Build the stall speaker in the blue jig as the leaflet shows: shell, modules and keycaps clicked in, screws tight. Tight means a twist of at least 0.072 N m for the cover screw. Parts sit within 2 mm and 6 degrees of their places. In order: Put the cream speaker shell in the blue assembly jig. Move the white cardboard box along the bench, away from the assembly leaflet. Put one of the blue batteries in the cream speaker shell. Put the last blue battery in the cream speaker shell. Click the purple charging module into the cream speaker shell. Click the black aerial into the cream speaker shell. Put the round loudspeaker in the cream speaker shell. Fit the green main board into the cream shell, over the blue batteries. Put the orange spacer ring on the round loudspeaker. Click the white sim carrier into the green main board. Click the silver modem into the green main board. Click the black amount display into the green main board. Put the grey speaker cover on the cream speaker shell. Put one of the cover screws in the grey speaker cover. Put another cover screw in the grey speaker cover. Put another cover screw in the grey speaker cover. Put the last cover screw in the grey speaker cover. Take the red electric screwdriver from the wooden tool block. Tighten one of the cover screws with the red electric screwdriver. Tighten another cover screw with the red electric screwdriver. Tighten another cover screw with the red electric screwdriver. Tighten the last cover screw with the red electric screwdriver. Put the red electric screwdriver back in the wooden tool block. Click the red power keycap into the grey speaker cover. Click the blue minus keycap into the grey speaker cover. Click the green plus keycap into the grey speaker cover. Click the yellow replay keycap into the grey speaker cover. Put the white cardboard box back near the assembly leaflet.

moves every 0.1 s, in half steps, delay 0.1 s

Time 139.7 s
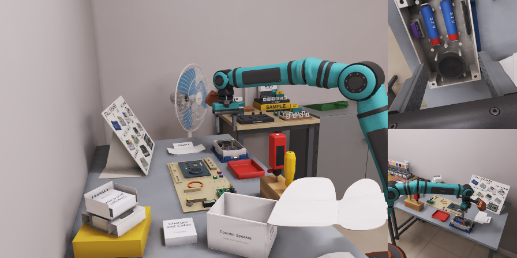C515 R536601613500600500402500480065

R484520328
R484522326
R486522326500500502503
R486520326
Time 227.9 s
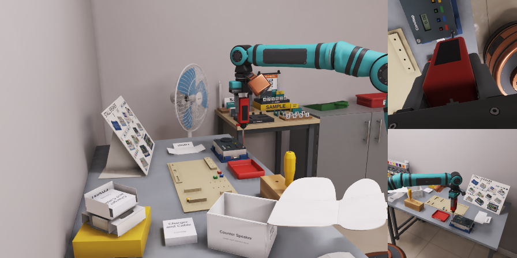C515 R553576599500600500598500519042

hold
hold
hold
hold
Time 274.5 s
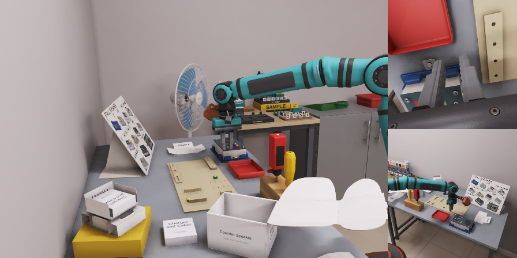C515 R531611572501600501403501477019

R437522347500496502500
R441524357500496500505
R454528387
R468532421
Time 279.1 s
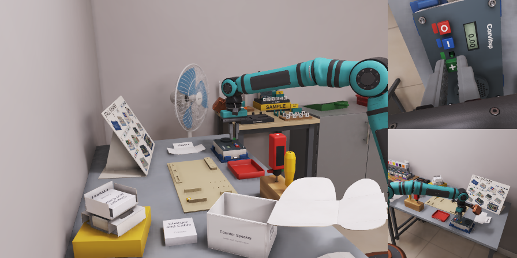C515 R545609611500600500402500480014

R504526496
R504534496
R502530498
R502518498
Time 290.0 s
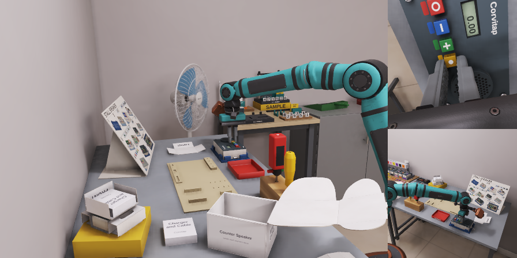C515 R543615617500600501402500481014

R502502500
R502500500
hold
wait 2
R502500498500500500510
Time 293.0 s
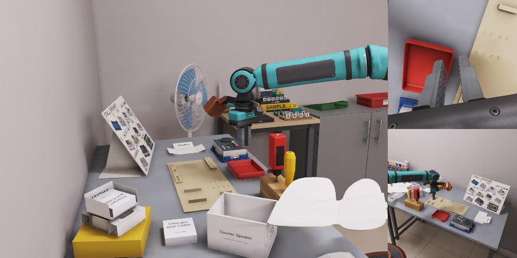C515 R546593527500600501424501435019

R504490326498470500500
R506492326498472500500
R506490324498472500500
R506490324498472500500
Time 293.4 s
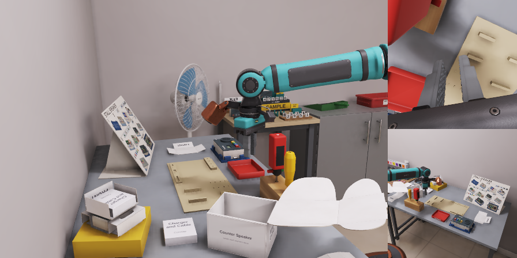C515 R546592503500600501434501425019

R504490324498472500500
R504492326498472500500
R504494328498472500500
R503510340498474500500
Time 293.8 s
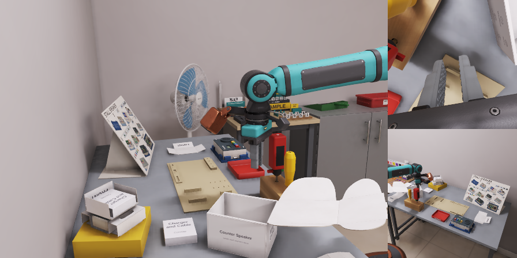C515 R547591473500600501448501414019

R503530360498478500500
R502548402498484500500
R503554442
R503542474
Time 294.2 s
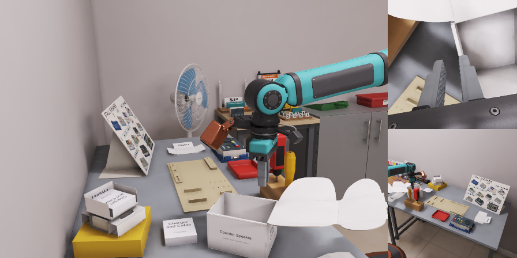C515 R547597455500600501458501409019

hold
hold
hold
hold
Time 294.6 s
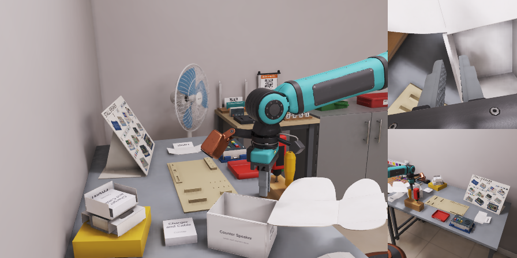C515 R548600453500600500458500409019

hold
hold
hold
R500498502
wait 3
R504520502
R506542502
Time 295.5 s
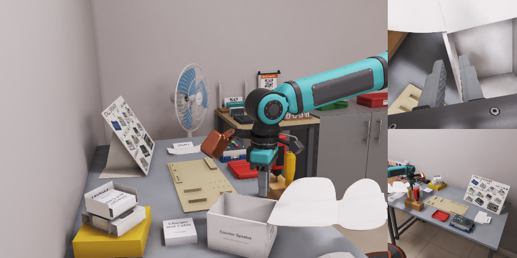C515 R547600454500600500458500409019

R506560502
R504562502
R502544502
R502524500
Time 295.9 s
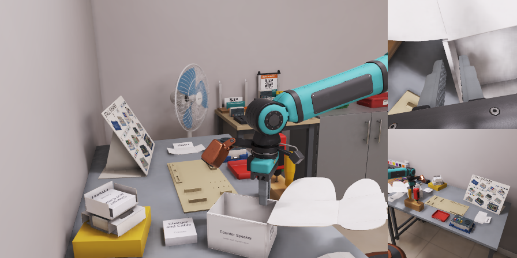C515 R548609454500600500458500409019

hold
R502500500500498500497
hold
hold
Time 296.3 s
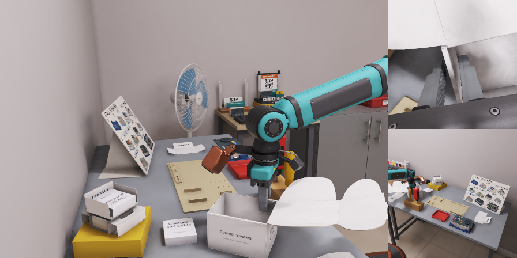C515 R548611454500600500458500409016

R502498500500500500497
hold
R502498500500500502497
hold
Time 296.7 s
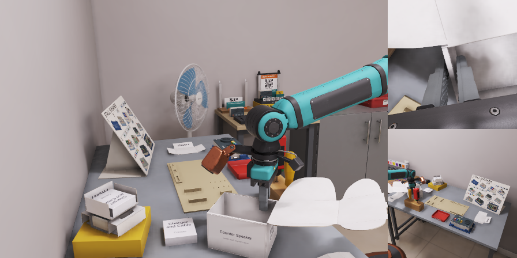C515 R548611454500600500458500409013

R502498500500500500497
hold
hold
R502498500500500500500
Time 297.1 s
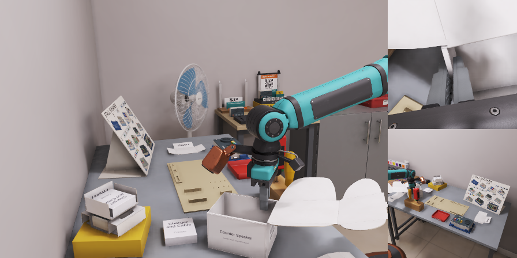C515 R548611454500600500458500409005

hold
R502498502500500500507
hold
hold
R502498500
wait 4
R502474500
R502448500
R500414502
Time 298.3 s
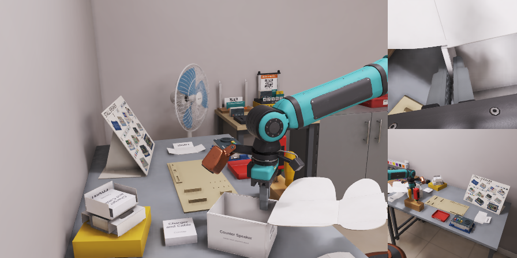C515 R548610454500600500458500409005

R492392506
R470394521
R443412539
R419446556
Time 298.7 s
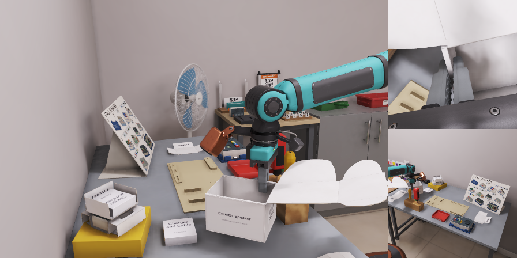C515 R545595456500600500458500409005

R403476568
R396494574
R392504576
R392506578
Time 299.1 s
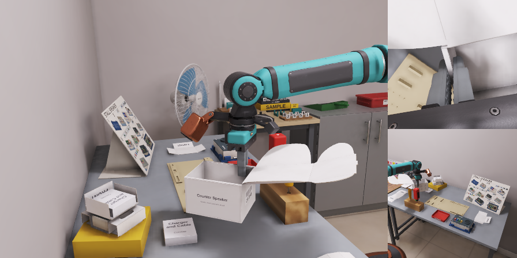C515 R530591466500600500458500409005

R392508578
R394508580500498502500
R396508582500496502500
R398508584500492500500
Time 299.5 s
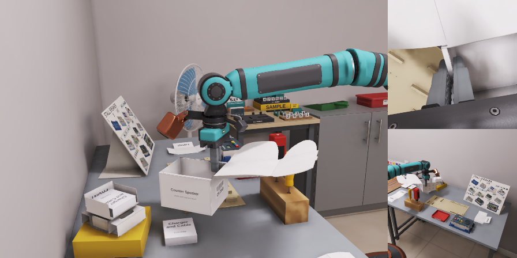C515 R513592478500600500459500409005

R400508586500490500500
R404508590500488500500
R406508592500488502500
R410508596500486502500
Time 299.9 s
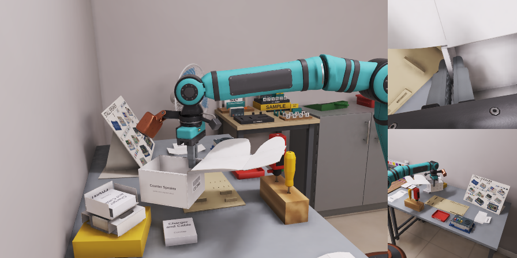C515 R497594491500600500464500407005

R412508598502484502500
R416508600502480500500
R418508602502478500500
R420508602500478500500
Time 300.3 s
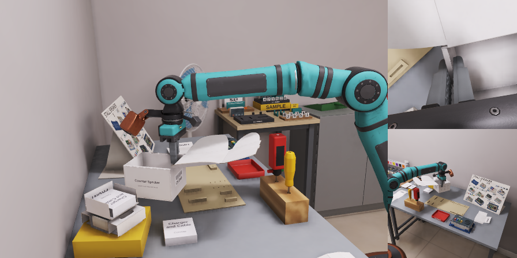C515 R482595507500600500473500404005

R420508604500476500500
R422508604500476500500
R422510604500476502500
R428526596500478502500
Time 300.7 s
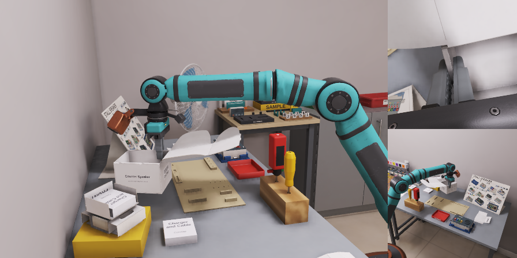C515 R471597521500600500484500401005

R438542585500480502500
R457556561
R475560535500492500500
R492554514
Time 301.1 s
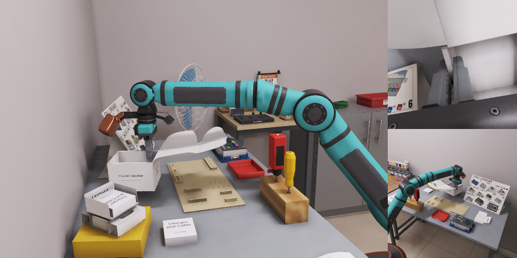C515 R460603535500600500495500400005

R498544504
R502528500
hold
hold
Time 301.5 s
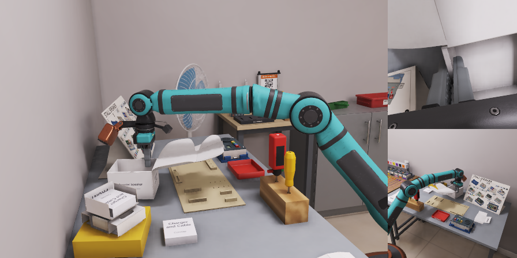C515 R458611537500600500497500400005

hold
hold
R502500500500500500511
hold
hold
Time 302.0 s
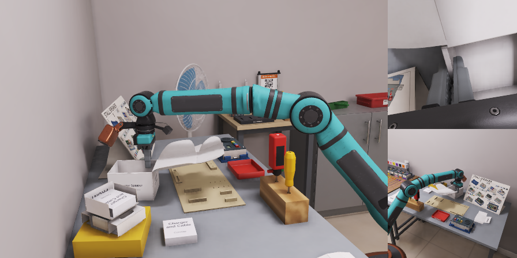C515 R458611537500600500497500400016

hold
R504482498500500500503
R502460498
R502430498500500500540
